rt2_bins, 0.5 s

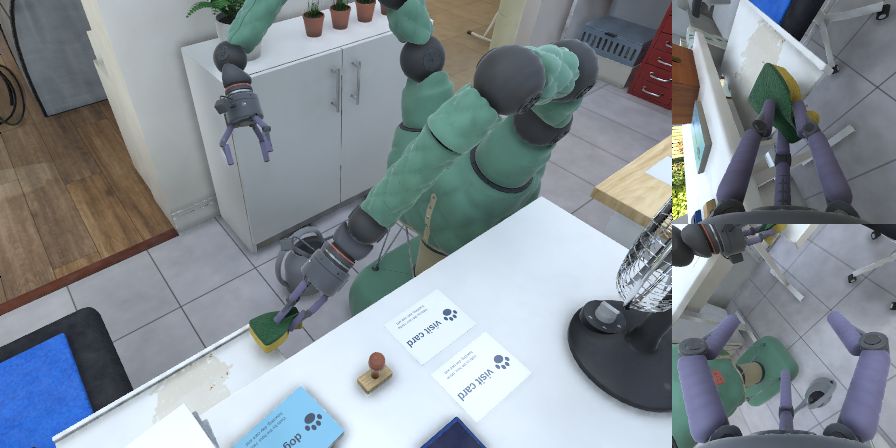R 535 -190 841, 21 71 -67, 96 -30 -1, 102. L 673 139 717, 82 0 -58, -28 -87 -41, 25. Camera 894 597 1462, -43 -57 -70, -80 60 0

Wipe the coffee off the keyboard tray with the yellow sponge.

0 128 128 128 128 128 128 0 191 132 103 129 136 156 201
